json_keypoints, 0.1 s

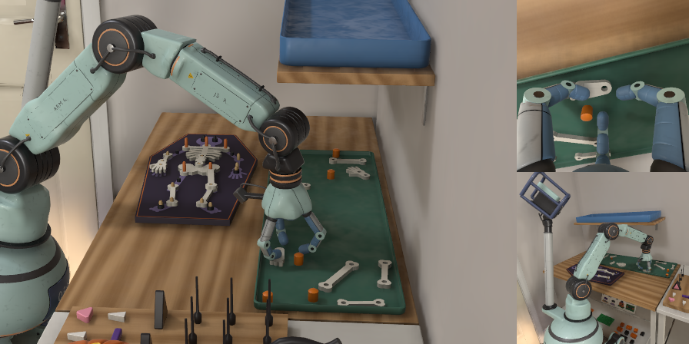R 552 -171 12, 5 5 -100, 68 73 7, 42, tips 0 -29 132, 25 15 133, -25 14 132. Base. Camera 565 -1535 745, -5 92 -38, 100 5 1
{"arm": {"points": [546.0, -177.3, 132.0, 530.6, -193.8, 10.1, 572.7, -148.5, 14.5], "thumb": [0.0, -28.9, 131.9], "index": [25.1, 14.7, 132.7], "middle": [-25.0, 14.4, 132.3]}, "base": [0.0, 0.0, 0.000]}

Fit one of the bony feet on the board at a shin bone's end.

{"arm": {"points": [551.7, -162.8, 130.0, 536.3, -179.1, 8.0, 578.7, -133.3, 12.6], "thumb": [0.0, -29.3, 132.7], "index": [24.9, 14.0, 132.2], "middle": [-25.2, 14.6, 132.4]}, "base": [-0.1, 0.3, 0.000]}
